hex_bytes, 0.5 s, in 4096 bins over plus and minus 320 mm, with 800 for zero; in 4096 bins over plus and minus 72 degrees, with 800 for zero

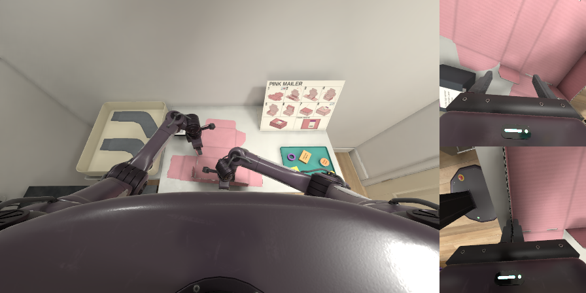R 23 803 204, 0 100 0, 10 0 99, 3. L -115 763 396, 3 100 2, 22 2 -97, 88. Base. Head 0 63. Camera 856, 0 89 45, 100 0 0

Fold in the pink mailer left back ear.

8017FF7FF800800800FFF7967E58008307E19B5324800800800800800
